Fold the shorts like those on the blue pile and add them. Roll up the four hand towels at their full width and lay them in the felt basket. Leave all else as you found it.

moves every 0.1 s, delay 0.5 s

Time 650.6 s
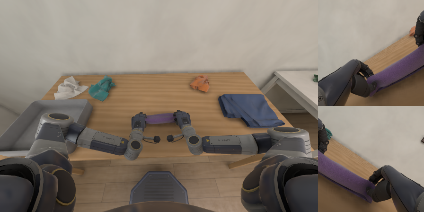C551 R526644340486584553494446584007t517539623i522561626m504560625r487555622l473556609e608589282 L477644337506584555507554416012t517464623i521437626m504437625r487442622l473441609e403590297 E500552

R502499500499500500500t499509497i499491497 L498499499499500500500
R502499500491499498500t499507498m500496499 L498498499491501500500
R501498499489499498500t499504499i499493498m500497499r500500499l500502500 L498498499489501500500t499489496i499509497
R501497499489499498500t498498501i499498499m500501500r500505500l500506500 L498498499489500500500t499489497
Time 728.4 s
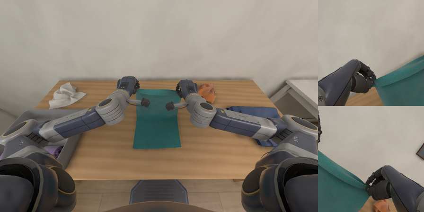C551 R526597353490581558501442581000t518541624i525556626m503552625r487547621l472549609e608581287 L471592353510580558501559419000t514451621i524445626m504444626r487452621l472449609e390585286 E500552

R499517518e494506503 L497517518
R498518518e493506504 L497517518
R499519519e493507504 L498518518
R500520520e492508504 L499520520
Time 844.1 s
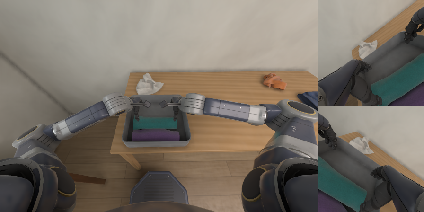C551 R520622338491600501495499600086t515496624i521597625m504597626r487598622l473595607e604572296 L471622339509600501495501400086t515504625i521403626m504403625r487402622l473402606e394592286 E500552

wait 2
B501499503
B505495514
B510489529
B516483543
R502501501 B520478554
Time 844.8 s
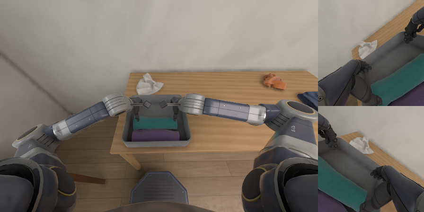C551 R520622338491600501495499600086t515496624i521597625m504597626r487598622l473595607e604572296 L472622338509600501495501400086t515504625i521403626m504403625r487402622l473402606e394592286 E500552

B523474563
B525472569
B527472571
B526473569
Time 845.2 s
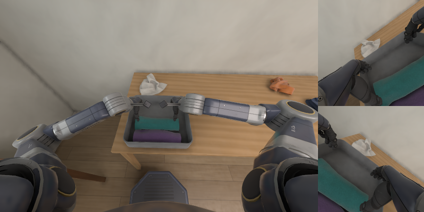C551 R520622339491600501495498600086t515496624i521597625m504597626r487598622l473595607e604573297 L472622339509600501495501400086t515504625i521403626m504403625r487402622l473402606e394592287 E500552

B524474565
B521477557
B517482546
B512487533
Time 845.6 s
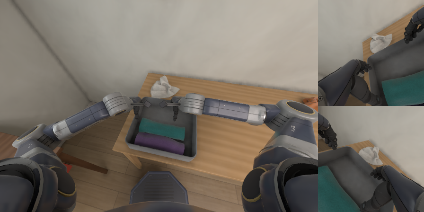C551 R520622339491600501495499600086t515496624i521597625m504597626r487598622l473595607e604573292 L471622339509600501495501400086t515504625i521403626m504403625r487402622l473402606e393592288 E500552

B506492519
hold
hold
hold
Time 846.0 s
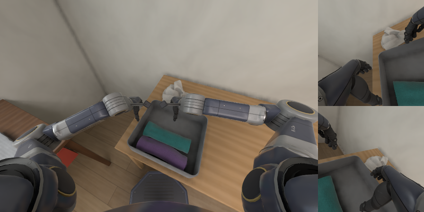C551 R520622338491600501495499600086t515496624i521597625m504597626r487598622l473595607e603572293 L471622338509600501495501400086t515504625i521403626m504403625r487402622l473402606e393592286 E500552

hold
hold
hold
hold
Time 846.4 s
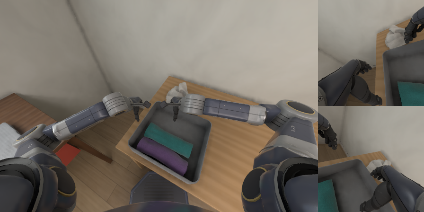C551 R520622338491600501495499600086t515496624i521597625m504597626r487598622l473595607e603572296 L471622338509600501495501400086t515504625i521403626m504403625r487402622l473402606e393592285 E500552

hold
R511500511501496500500t500503500i500497500m500497500r500498500l500495502 L511499509501502500500t500498500i500502500m500503500r500503500l500503501
R523501524501491499500t500512500i500488500m500489500r500489500l500487502 L523500521502505501500t500489500i500510500m500511500r500511500l500510504
R529502530501490499500i500488500m500488500l500487502 L529500525503506501500i500511500m500512500r500512500l500509503
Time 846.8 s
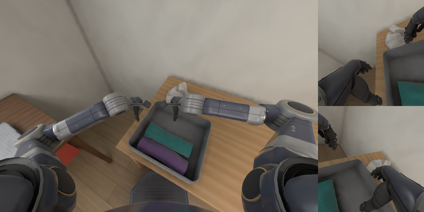C551 R520622338491600501495499600086t515496624i521597625m504597626r487598622l473595607e604572296 L471622339509600501495501400086t515504625i521403626m504403625r487402622l473402606e394592286 E500552

R528502530502490499500t500511500i500488500m500488500r500489500l500488500e515491484 L528500525503506501500t500490500i500510500m500512500r500511500l500510502
R526502528502489499500t500511500i500488500m500488500r500489500l499497500e512490487 L527499524503506501500t500490500i500510500m500512500r500512500l500513500
R526502528502489499500t500511500i500494500m500490500r500489500l500497500e508493490 L526499523503505501500t500490500i500511500m500512500r500512500l500511500
R526501528502490499500i500495500m500495500r500495500l500499500e506494493 L526500523503505500500t500491500i500511500m500505500r500505500l500504500
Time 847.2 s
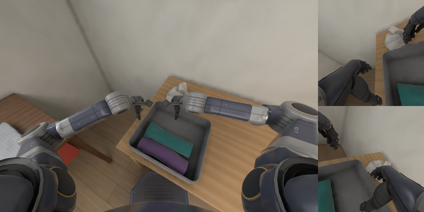C551 R523622342491600501491498600083t515498625i521595625m504596626r487597622l473592608e606572295 L475622342509600501492502400084t515502625i521404626m504404625r488403622l473404606e396592288 E500552

R526501528502490499500t500503500i500497500m500497500r500496500e504494496 L526500524503506500500t500493500i500506500m500504500r500505500l500503500
R526501528502490500500t500499500i500498500e501497499 L526499524503506501500t500498500i500503500
R526501529503490500500t500505499i500496499m500497499 L526499524503506501500t500501500m500501500l500502500
R526501528503490499500t500502500i500498500m500499500 L526500524503506500500t500496499i500503499m500502499e523491514
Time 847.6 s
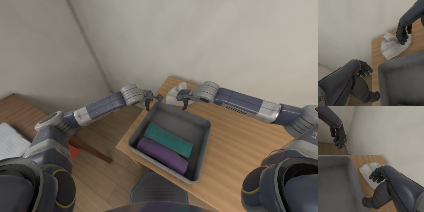C551 R535624355493600502474497597052t515512625i521579626m504580626r487582622l472579609e612568287 L487622353507600504483505402055t515489625i521418626m504420626r488419622l473419609e404590298 E500552

R526502528502489498500t500501500i500499500 L526500524503505500500t500498500i500500499m500501500
R526502528502489498500i500501500m500501500 L526499524503505500500
R525502528502490499500i500501500 L526499523503506500500
R525502528502490499500 L526499523504506501500
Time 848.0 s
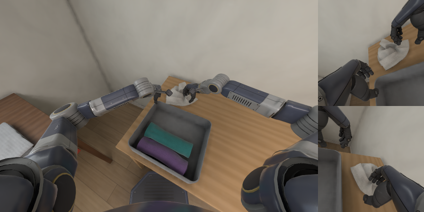C551 R547624368493600503460495591044t515517625i521576625m504575626r487576622l473578609e614566285 L499622364506600507475508404041t515482625i521426626m504426626r488426622l473424609e414587306 E500552

R523501526502490499500 L523499522503505501500
R514500515502493499500 L514500513502503500500
hold
hold
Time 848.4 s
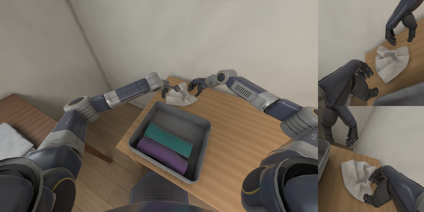C551 R559626381494600505446493584041t515519624i521574625m504575625r487576622l473578609e611571287 L511623375506599510466511407039t515480625i521427625m504427625r488426622l473424609e425583312 E500552

hold
L499499499
hold
R500505499t500503500i500499500r500498500l500498500 L500505500500499500500t500502500i500498501m500497500r500497500l500498500
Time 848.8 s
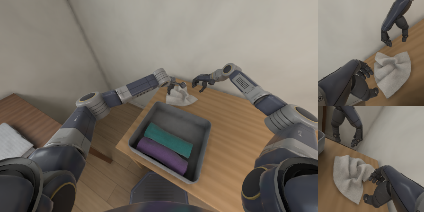C551 R566627390494600506437491577041t515519624i521575625m504575625r487576622l473578609e605575293 L519623383505599513460514409039t515480625i521426625m504427626r488426622l473424609e435581315 E500552

R499513498499499499500t500507499i500497500m500498500 L499515499500497500500e503504499
R499518498t500502500i500499500m500499500l500499500 L500523498500496500500r500498500e506507499
R500520499500499499500t500499500m500499500 L500524499500496500500
R500521499500498499500e493508504 L501524499500496500500
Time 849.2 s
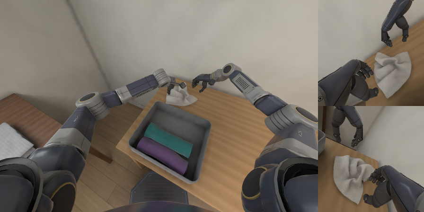C551 R567627390495600507436491577041t515519624i521575625m504575625r487576622l473578609e605575293 L519623383505599513460514409039t515480625i521426625m504427626r488426622l473424609e436581315 E500552

R500520498499498500500 L500524499500496500500
R499520498499498500500 L500524499500496500500
R499520498 L500525499500495500500
R500519498500499499500 L500522499
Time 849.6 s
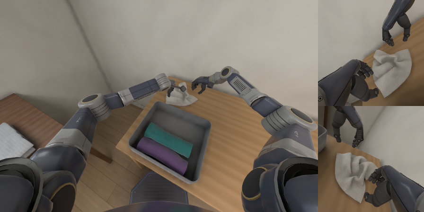C551 R567633390495600505436493576036t515523624i521573625m504574625r487574622l473576609e604577293 L519630383505599513464514408043t515482625i521424626m504424626r488424622l472422609e437583315 E500552

R500517499 L500519498
R498516499 L499516499
R498515499 L499516499e504504498
R499511499 L499512499501499499500e503502499
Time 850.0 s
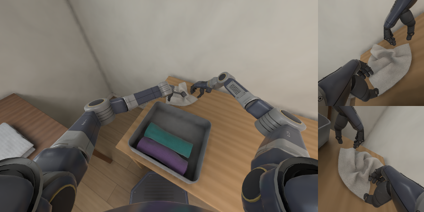C551 R567642390495600504433494574038t515520624i521574625m504574625r487574622l473576609e601582294 L520641383504599513470513405043t515482625i521424626m504424626r488424622l472422609e440588313 E500552

R499505498
hold
hold
L499503499i500500499
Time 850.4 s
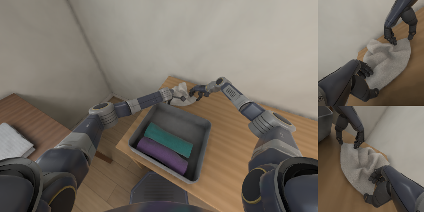C551 R567651390496600504433494574038t515520624i521574625m504574625r487574622l473576609e599586295 L520650383503599513472514405043t515482625i521424626m504424626r488424622l472422609e442592311 E500552

Rt501502500i500499500r500495500l500495500 Lt500499500i500502500m500502500r500502500l500502500
R500501498t501510498i500495499m500497499 L499503497501501500500i500502500m500503500
R501501498t502520496i500490498m500495499 L499503496502501500500t500495500m500501500r500506500l500505500
R501501498500499500500t503527492i499486497m500492498r500498500l500498500 L498503496502500499500t501486497i500507499m500503499l500505500
R501501497t502521493i499487497m500493499r500497500l500497500 L498503496502500499500t502476494i500512497m500506498r500505500l500505500
R500500497501499501500i500491498m500493499r500496500l500495500 L498502497503500499500t503474492i500514497m500508498r500503500
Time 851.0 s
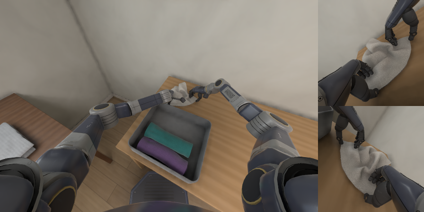C551 R567652390496600504433494574038t515521624i521574625m504574625r487574622l473576609e598587296 L520651384504599514473515405043t515482625i521424626m504424625r488424622l472422609e443592312 E500552

R501500497t500507498i500492498m500494499r500495500l500494500 L498500497503501499500t502480493i500511497m500508498r500504500l500504500
R501500497t500505499i500493499m500495500r500496500 L499499496503501499500t501491497m500506499r500504500l500504500
Rt499503500i500494499r500496500l500496500 L499499497t500500501i500503500m500504500r500505500l500505500
Rt499500501i500495499r500497500 L499499498t499504503i500501501m500501501r500504500l500504500
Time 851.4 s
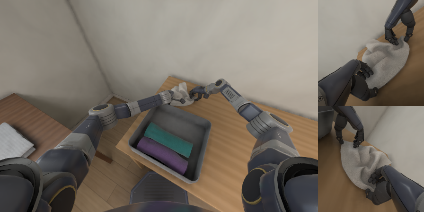C551 R568653390496600504433494574021t516534622i521567624m504571624r487569622l473571609e598588295 L520651383505599516472517405038t514479624i521426626m504426625r488428622l472425609e441593311 E500552

R500500498t499497502i500497500m500498500r500497500l500497500 Lt499507504i500500501r500504500l500504500
Rt498495502i500498500r500497500 Lt499507503m500500501r500503500l500503500
Rt499494503i500499501m500499501l500498500 Lt499506502r500503500l500503500
Rt499495502
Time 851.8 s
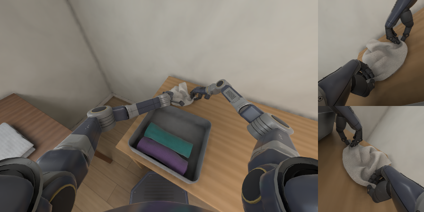C551 R568653389495600505432493573003t517545619i521562623m504564623r487564622l472565609e598588294 L520652381506598520472521406004t517455618i521438623m504435623r488433622l472431609e439595309 E500552

Rt499496502i500501501r500499500l500499500 Lt500504502i500499501
Ri501500500r500498500l500498500 Li500498501m500500501r500501500
Rm500499500l500498500 Lt500503501l500501500
Rr500498500l500498500 Lt500502500i499500500r500502500l500502500
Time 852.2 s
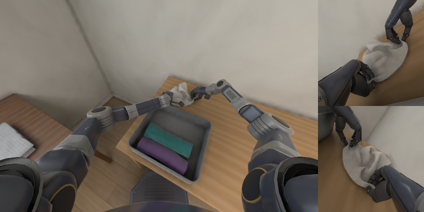C551 R568653389495600505432493573006t517541621i521561624m504563624r487560622l472562609e599588294 L520652381506598521472522407009t516461622i521438624m504436624r488438622l472436609e439595309 E500552

R499501498500499500500t500499500 Li500501500m500501500
R500501497501498501500t500498500i500501500r500501500l500501500 L499500498500502500500r500499500l501500500
R500501497502496501500r500503500l500503500 L499500498499504501500t500502501i500502500m500502500r500497500l500497500
R501501496502495502500t500497501i500501501r500505500l500505500 L498501498496505502500t500498500r500500499l501500500
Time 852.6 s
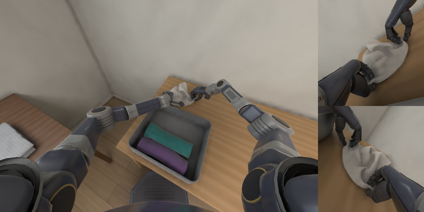C551 R568652389495600505432493573011t515535624i521560625m504563625r487558622l472560609e599588294 L520652381506598521472522407014t515465624i521437625m504436625r488440622l472438609e439595309 E500552

R501500496501495502500 L498501498494506502500t501492498i500504499m500502499r500502500l500501500
Rt499496501m500499501 L499501498495504501500t501489496i500506498m500504498l500503500
R500501498500499500500i499500500 Lt500493498i500504499m500503499r500502500
Rt499496501 Lt500498500m500501500
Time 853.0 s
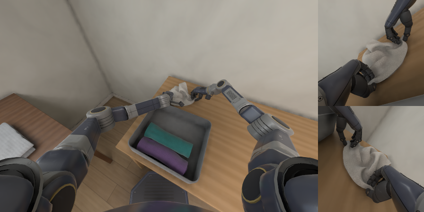C551 R568652389494600507430491571011t515535624i521560625m504562625r487557622l472559609e599589293 L520652381507598520470521407014t515465623i521437625m504437625r488441622l472439609e439595309 E500552

Rt499500501i500496500m500496500r500495500l500496500 Lt500498500
Rt500503501i500494500m500494500r500494500l500494500 Lt501489496i500507498m500503499r500501500l500501500
Rr500494499 Lt502481491i499512496m500506498
Rt500505500i500493500m500494500r500494499l501494500 Lt502481491r500501500l500501500
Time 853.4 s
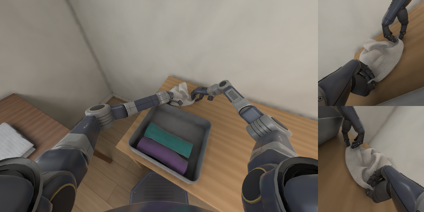C551 R569652388491599508427488567012t515535624i521561626m504562625r487562622l472564609e598590293 L519653380505599513463514408004t516459622i521441624m504440624r488442622l472440609e438593310 E500552

Rt500506499i500493499m500493499r500494500l501494500 Lt502481491i499513495m500505498r500501500l500501500
R499502499t500507499i500492499m500493499l500494500 Lr500502500l500501500
Rt500504499i500493498m500497498r500494500l500494500 Lt502481491m501505498l500501500
Rt501514496i499491497m501494497 Ll500501500
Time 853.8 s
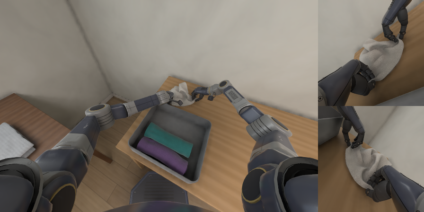C551 R569652388491599508427488567009t515535624i521559626m504559626r487558622l472560609e598590293 L519652380506599513463514408003t516458622i521441625m504441624r488443621l472441609e439593311 E500552

Rt502526490i499486494m501491495
Rt503534485i498482492m501489495
hold
hold
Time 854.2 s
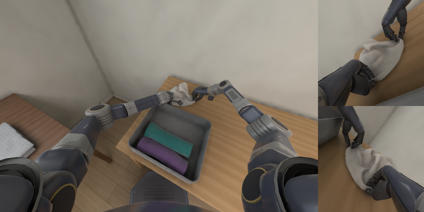C551 R569652388491599508427488567004t515535626i521554627m503555627r487551622l472552610e598590293 L519652380506599513464514408000t516457622i521441625m504443624r488445621l472442609e439593311 E500552

hold
hold
R499497499 L500495500t502480491
R499492499e503494502 L500490500
R499488499 L499488500i499514495l500501500
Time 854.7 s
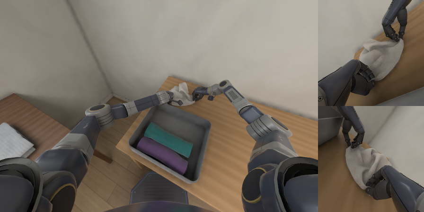C551 R569652388491599508427488567000t515538625i522553626m504551625r487547622l472549610e598590293 L519652380506599513464514408000t516457622i521441625m505443624r488445621l472443609e439593311 E500552

R499486499 L499487500r500501500
R498484498 L501484500m500506498
R498481499 L502481501i500515495e502488506
R499480500 L502480502
R498480500 L502480502
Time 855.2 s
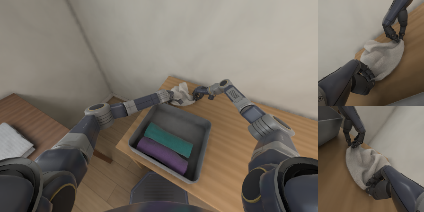C551 R569650388491599508427488567000t515538625i522553626m504551625r487547622l472549610e599589293 L519650380506599513464514408000t516457622i521440625m505443624r488445621l472443609e438592311 E500552

R498480499 L502481501t502479490i499515494r500501500l500501500
R498481499 L502482501
R499488499 L501489500
L499496500
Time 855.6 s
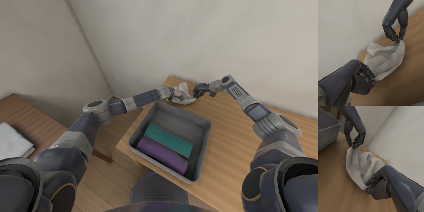C551 R569643388491599508427488567000t515538625i522553626m504551625r487547622l472549610e601586292 L520643381505599513464514408000t516457622i521441625m504444624r488446621l472444609e438589312 E500552

hold
R498499499 L499499499
Lm500506498
hold
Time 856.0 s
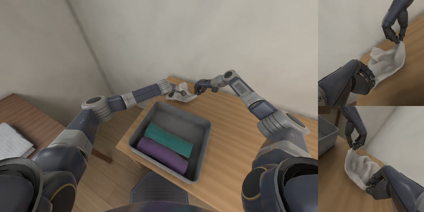C551 R568635388491599508427488567000t515538625i522553626m504551625r487547622l472549610e603582292 L521635382506599513464514408000t516457622i520441625m504444624r488447621l472445609e438585314 E500552

hold
Li500516494
hold
R500492499500503501500e502495500 L498492500500499499500
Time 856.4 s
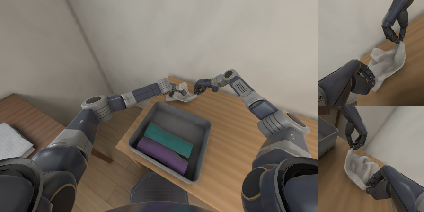C551 R568635388491599508427488567000t515538625i522553626m504551625r487547622l472549610e603582292 L521635382505599513464514408000t516457622i520441625m504444624r488447621l472445609e438585314 E500552

R500481498500506502500e507490497 L498481500500497498500
R500474498500508503500e509488495 L498475500501496497500
R500473498500509504500 L497474499500496497500
R500474498500510504500 L497474501500496497500
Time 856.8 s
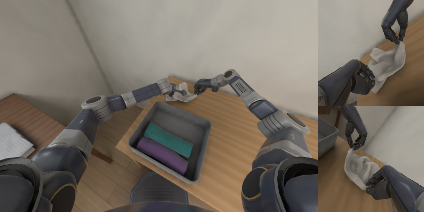C551 R568635388491599508427488567000t515538625i522553626m504551625r487547622l472549610e603582292 L521635382505599513464514408000t516457622i521441625m504444625r488447621l472445609e438585314 E500552

R500474499500510503500 L498474501500496497500e500488504
R501475499499509503500 L497475500500496497500
R500474499499509503500i497481492 L497474500500496497500
R500472498501509503500e507486495 L498473500502496498500
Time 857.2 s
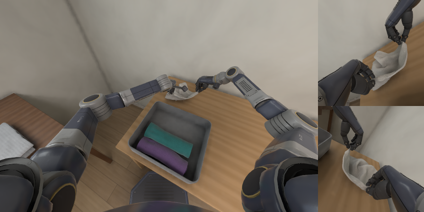C551 R568627388488599508434486574000t515539625i522553626m504551625r487547622l472549610e606578290 L521627383508599514468516407000t516457622i521441625m504444625r488447621l472445609e437583315 E500552

R500470497504508503500e509486491 L498470499504496499500
R500468497505508503500e509485490 L497468499505497499500
R499468497505508502500t504531485m501491496 L497468499506497499500
R499468497505507502500 L497469500506497499500m501507497
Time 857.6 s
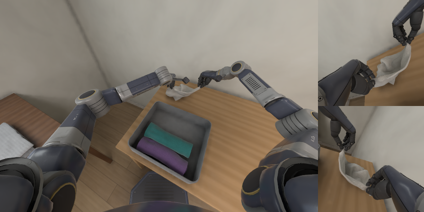C551 R569618388485598510445484582000t515539625i522553626m504551625r487547622l472549610e610574287 L520617383511598514474517405000t516457622i521441625m504444625r488447621l472445609e436578316 E500552

R499468497506507503500 L496469500505497498500e499488502
R500468498506508503500t504531486 L496469500506496498500e499486502
R500469497505508502500 L497469499506496499500e501486502
R498469497504507502500 L497469498505497499500e502487502
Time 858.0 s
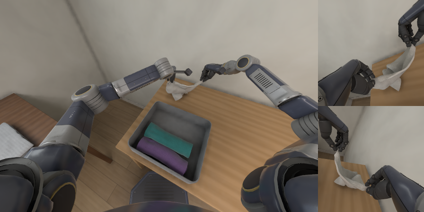C551 R569603388482597517458477588000t515539625i525551626m504552625r487547622l472549610e614567283 L520603384513597521480523405000t516456622i521441625m504444625r488447621l472445609e436574317 E500552

R498470496504506501500 L497470497504498499500e502486502
R497470496504505501500 L497470497504498500500
R498470496504505501500e501483495 L496470498504498500500m500507497
R498470495504505501500e500482496 L497470498504498499500
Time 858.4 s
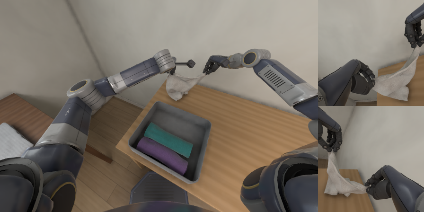C551 R569590387481594527470468590000t514539625i525551626m504552625r487547622l472549610e617561279 L519589385514594530486532406000t516456622i522441625m505444625r488447621l472445609e435569318 E500552

R498470495504504501500e500483495 L497471497505498499500
R497470496504504501500e499491499 L497470497505498500500
R497470496504505501500e499498501 L496470497504498500500
R498470496504505501500e499502503 L496471497504498499500
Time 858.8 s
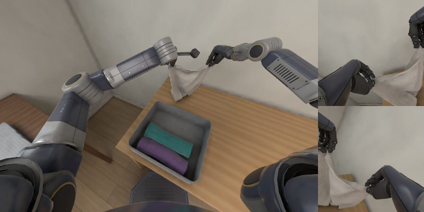C551 R569576387482592535478462590000t514540625i525551626m504552625r487547622l472549610e619553276 L518576384513592537490538408000t516456622i522441625m505444625r488447621l472445609e435562319 E500552

R498470496504505501500e499501503 L497471497504497499500l501501500
R497471495504504500500e498503506 L497470496504498499500
R497470494504504500500e497502507 L496470496503499500500
R496470494503503500500e496503509 L495470495503499500500
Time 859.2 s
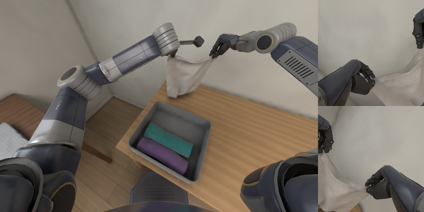C551 R568563385483589541485456589000t514540625i525551626m504552626r487547622l472549610e619546274 L517563384513589543493544411000t516456622i522441625m504444625r488447621l472445609e436556319 E500552

R495470494503503500500e495506512 L496470495504499500500
R496470494503503500500e495506512 L496470495504498500500
R497470494503503500500e494502512 L496470495503498499500
R497470494504503500500e493502513 L496470494503499499500
